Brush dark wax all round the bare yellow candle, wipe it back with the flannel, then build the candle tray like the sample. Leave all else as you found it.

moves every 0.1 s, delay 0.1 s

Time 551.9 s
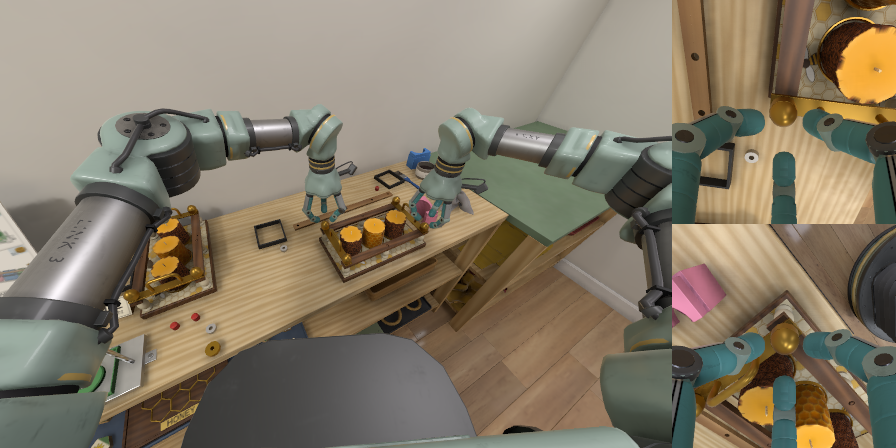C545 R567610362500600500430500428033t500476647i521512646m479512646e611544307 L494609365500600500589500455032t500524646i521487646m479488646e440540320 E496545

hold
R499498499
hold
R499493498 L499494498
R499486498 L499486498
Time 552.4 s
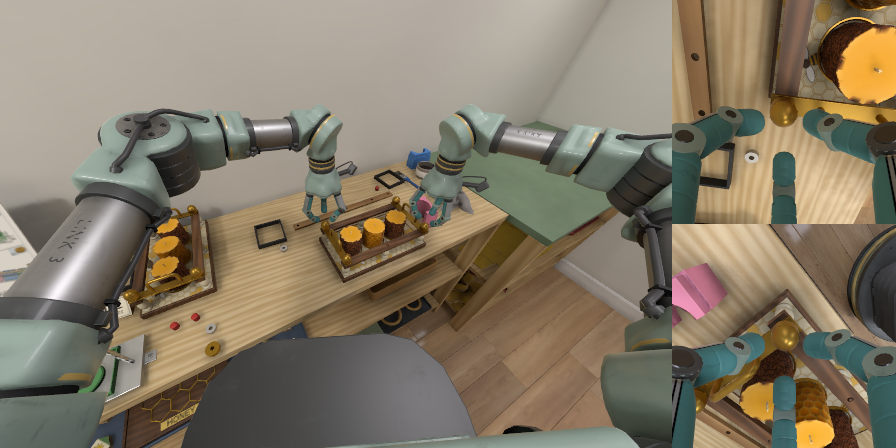C545 R567609362500600500430500428033t500476647i521512646m479512646e610544307 L494609365500600500589500455032t500524646i521487646m479488646e440540320 E496545

R499474498 L499474499
R499462499 L499462499
R499458499 L499458499
R499462499 L499462498
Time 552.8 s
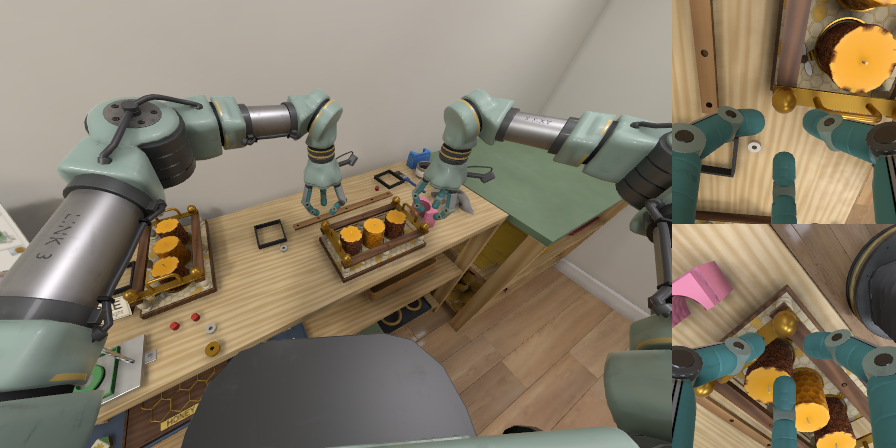C545 R567601362500600500430500428033t500476647i521512646m479512646e610540306 L494601365500600500589500455032t500524646i521487646m479488646e440536319 E496545

R499473498 L499473498
hold
R499493499
hold
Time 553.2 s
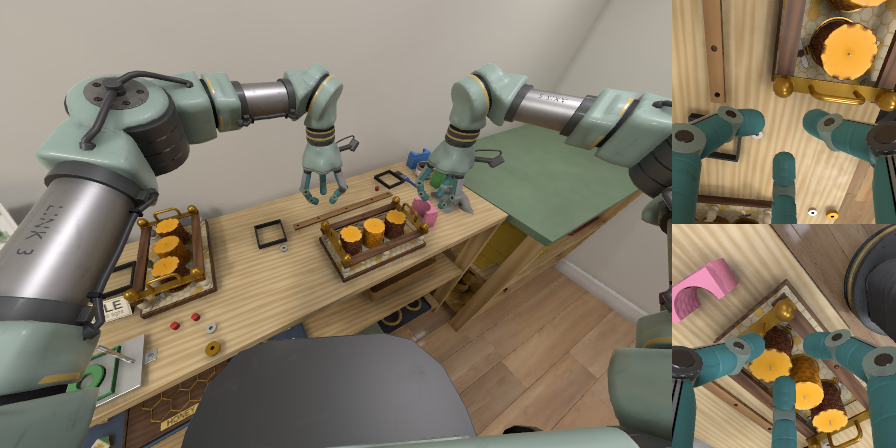C545 R567593362500600500430500428033t500476647i521512646m479512646e609535306 L495593365500600500589500455032t500524646i521487646m479488646e441530318 E496545

hold
hold
hold
hold
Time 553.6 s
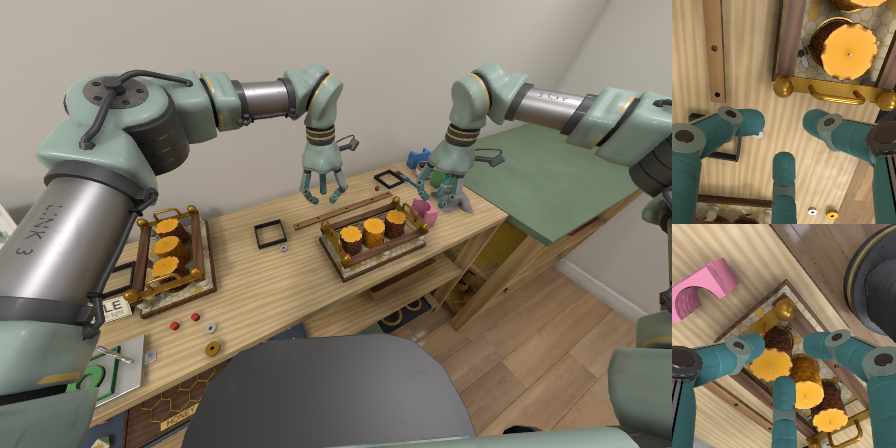C545 R567592362500600500430500428033t500476647i521512646m479512646e609535305 L495592365500600500589500455032t500524646i521487646m479488646e441530318 E496545

hold
hold
hold
hold
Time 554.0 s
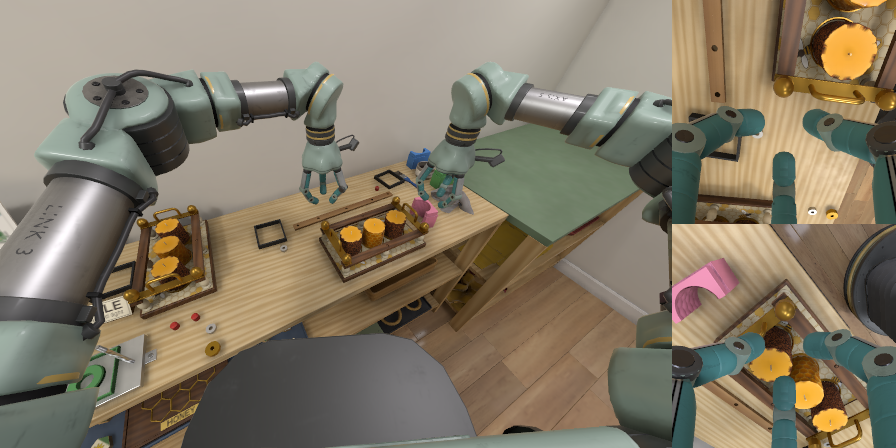C545 R567592362500600500430500428033t500476647i521512646m479512646e609535306 L494592365500600500589500455032t500524646i521487646m479488646e441530318 E496545

L499498498
done
